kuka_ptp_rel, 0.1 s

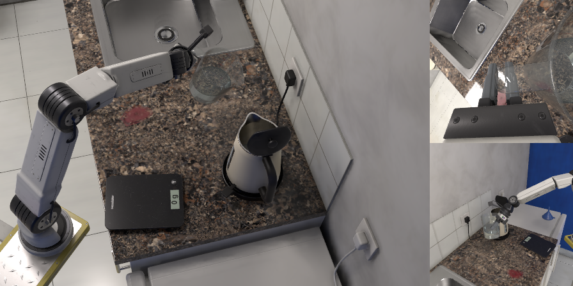R joints 14 21 97 52 28 -45, 690 -75 277, 72 20 -66, -2 -95 -30, 10. Camera -251 -624 1591, 47 22 -85, 50 -87 5

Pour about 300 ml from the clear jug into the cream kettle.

PTP_REL {A1 1.65, A2 -1.00, A3 -0.02, A4 0.32, A5 0.74, A6 2.93}
GRIP(0.0)
